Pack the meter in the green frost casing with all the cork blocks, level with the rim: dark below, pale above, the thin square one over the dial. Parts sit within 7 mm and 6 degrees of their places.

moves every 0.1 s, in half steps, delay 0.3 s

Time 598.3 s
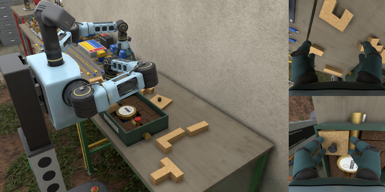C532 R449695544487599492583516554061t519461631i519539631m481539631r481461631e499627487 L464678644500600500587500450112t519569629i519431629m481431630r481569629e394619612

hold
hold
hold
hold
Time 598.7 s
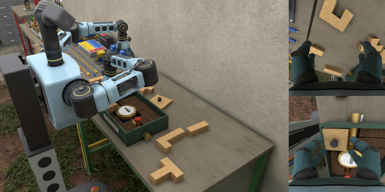C532 R450687545487599491583515554061t519461631i519539631m481539631r481461631e499623486 L464678644500600500587500450112t519569629i519431629m481431630r481569629e394619612

R518494466500512497500t500505500i500495500m500495500r500505500e518486471 L521510476
R538490431498526496500e537480435 L545524454
R562486393498542493500t500505500i500495500m500495500e554474393 L573540428
R575488369498552493500t500501500i500499500m500499500r500501500e556476364 L589550410
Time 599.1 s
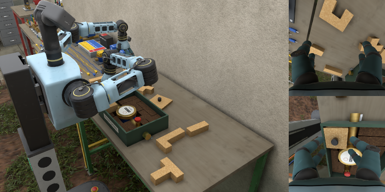C532 R450686545487599491583516554061t519461631i519539631m481539631r481461631e499623487 L464678644500600500587500450112t519569629i519431629m481431630r481569629e394619612

R584488355496556492500t500507499i500489499m500489499r500511498e549476341 L598556401
R584490351496558492500t500502500i500497500m500497500r500503500 L601558398
R584488351496560492500t500508499i500488498m500488498r500512498 L600558400
R589490354495562491500t500499500i500502500m500502500r500498500 L593554405500502497500
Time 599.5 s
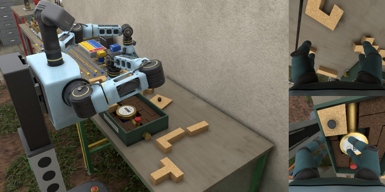C532 R458685531489599493592513537052t519466631i519534631m481534631r481466632e506619472 L474684635499600500587501450112t519569629i519431629m481431630r481569629e402621610

R602490364496562492500 L577544423
R613490375496560492500i500505501 L555532444
R618490379496558492500 L533518467
R613490375496558492500 L517510481
